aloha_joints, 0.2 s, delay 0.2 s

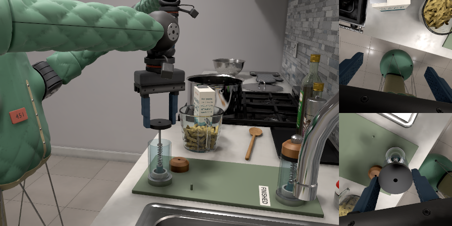R joints 132 51 -116 115 -64 87 -68, 664 -238 1081, 0 0 -100, -82 -57 0, 56. L joints 130 45 -99 112 -57 98 -113, 621 160 1205, 0 0 -100, 0 -100 0, 110. Torso joints 523. Camera 804 -964 1311, -15 95 -28, 99 16 1
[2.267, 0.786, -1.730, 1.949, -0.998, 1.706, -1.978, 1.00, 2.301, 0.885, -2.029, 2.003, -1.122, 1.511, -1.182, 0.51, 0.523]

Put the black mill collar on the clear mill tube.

[2.267, 0.786, -1.730, 1.949, -0.998, 1.706, -1.978, 1.00, 2.276, 0.890, -2.034, 2.018, -1.148, 1.490, -1.173, 0.44, 0.523]
